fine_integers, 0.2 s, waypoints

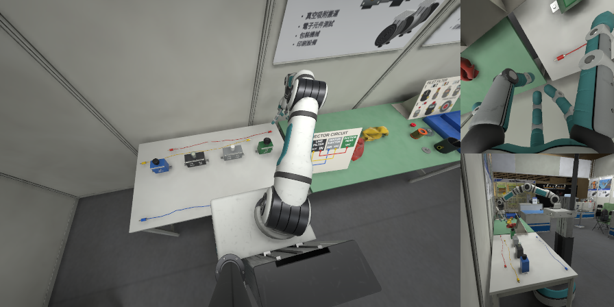R 664 -352 219, -6 -14 -99, 99 8 -7, 26, tips 0 -21 147, 109 -36 133, 12 17 147, -12 17 147, -110 -36 132. Base. Camera 10 171 977, 50 -11 -86, -21 -98 0
66438,-35187,21887,20795,22709,-2251,2592,0,-2108,14685,10908,-3587,13256,1246,1703,14676,-1210,1679,14675,-11001,-3578,13180,0,0,0

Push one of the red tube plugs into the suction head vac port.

69359,-32957,19075,20259,22636,-1999,2638,0,-2084,14704,11308,-3687,12856,1274,1737,14694,-1204,1705,14709,-11406,-3720,12783,-1,6,-1
